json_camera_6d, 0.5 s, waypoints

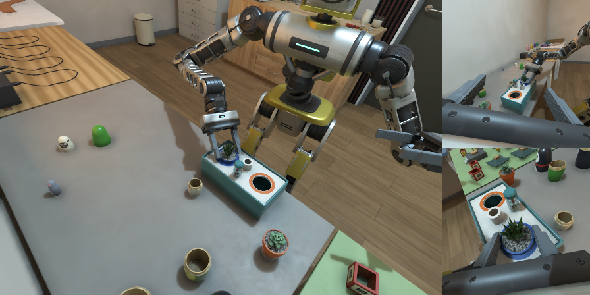R 20 15 694, 24 96 -10, -92 19 -35, 59. L 373 -10 500, -97 -18 15, 21 -37 90, 110. Base. Camera 572, 10 -72 -68
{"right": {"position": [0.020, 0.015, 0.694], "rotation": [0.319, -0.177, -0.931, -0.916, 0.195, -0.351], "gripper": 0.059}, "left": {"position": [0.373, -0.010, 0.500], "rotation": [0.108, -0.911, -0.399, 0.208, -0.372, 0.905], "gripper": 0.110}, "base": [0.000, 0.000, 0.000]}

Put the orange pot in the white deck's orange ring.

{"right": {"position": [0.019, 0.011, 0.693], "rotation": [0.318, -0.177, -0.932, -0.916, 0.195, -0.350], "gripper": 0.074}, "left": {"position": [0.370, -0.008, 0.501], "rotation": [0.094, -0.910, -0.403, 0.196, -0.380, 0.904], "gripper": 0.110}, "base": [0.000, 0.000, 0.000]}
